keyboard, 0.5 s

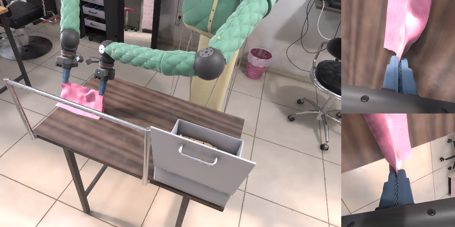R -455 792 1010, -16 89 -42, -32 -45 -84, 3. L -261 793 939, -16 90 -41, 32 44 84, 3. Camera 1653, 7 69 72, 100 -10 0

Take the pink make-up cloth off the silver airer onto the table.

R> d11 f16 w30 k5 j2 z2 L> d11 f15 w30 k5 j2 z2
